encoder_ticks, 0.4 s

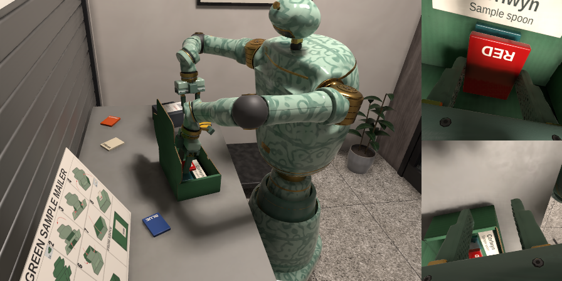R joints 89 67 -75 133 127 -106 9, 378 -233 160, -1 17 -99, -100 0 1, 45. L joints 109 5 -116 94 105 -75 111, 488 -16 64, 20 0 -98, 3 100 0, 57. Torso joints 262. Base. Camera 820 909 790, -36 -76 -53, -92 40 5
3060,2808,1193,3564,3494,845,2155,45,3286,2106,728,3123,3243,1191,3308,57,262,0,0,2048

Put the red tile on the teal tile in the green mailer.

3059,2808,1194,3564,3494,846,2154,45,3234,2097,708,3091,3185,1221,3300,47,262,0,0,2048
